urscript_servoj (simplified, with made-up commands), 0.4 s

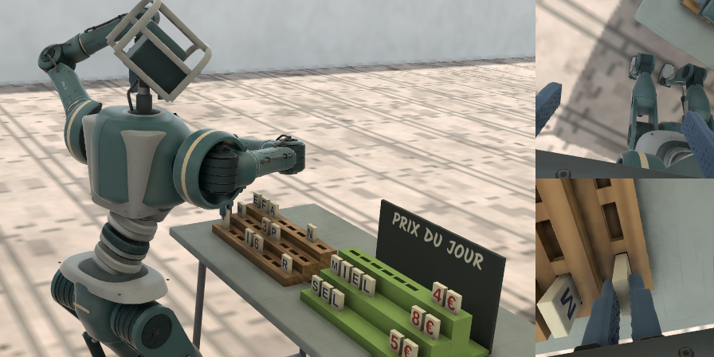R joints 84 -5 -98 75 -93 81 8, 427 106 76, 0 1 -100, -95 30 0, 11. L joints 156 63 -107 116 136 -115 59, 269 277 434, 1 0 -100, 0 -100 0, 110. Torso joints 386. Base. Camera -1053 -1325 846, 72 62 -31, 66 -75 4
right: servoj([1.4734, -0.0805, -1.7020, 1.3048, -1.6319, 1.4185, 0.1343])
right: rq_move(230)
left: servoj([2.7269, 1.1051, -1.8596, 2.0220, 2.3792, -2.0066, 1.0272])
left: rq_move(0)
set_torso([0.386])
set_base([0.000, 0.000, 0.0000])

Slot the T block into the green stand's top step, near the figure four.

right: servoj([1.5729, 0.0994, -1.6350, 1.5383, -1.5653, 1.4995, 0.1773])
right: rq_move(255)
left: servoj([2.7269, 1.1041, -1.8595, 2.0218, 2.3796, -2.0062, 1.0278])
